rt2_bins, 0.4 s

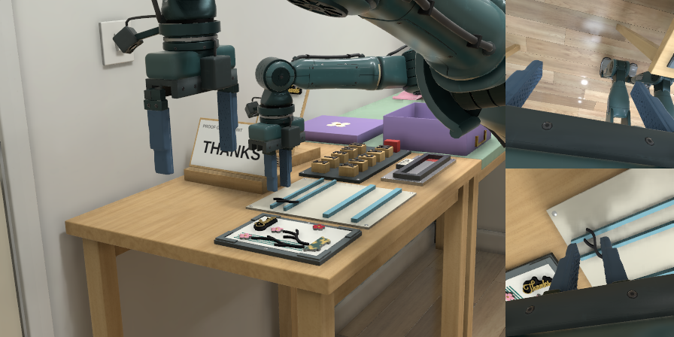R 538 -89 51, 0 -1 -100, -17 -99 1, 27. L 353 369 232, 0 0 -100, 0 -100 0, 110. Base. Camera -160 984 420, 56 -79 -26, -82 -57 -4

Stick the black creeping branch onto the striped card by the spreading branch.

0 128 128 110 128 128 128 192 128 128 128 128 128 128 0 128 128 128
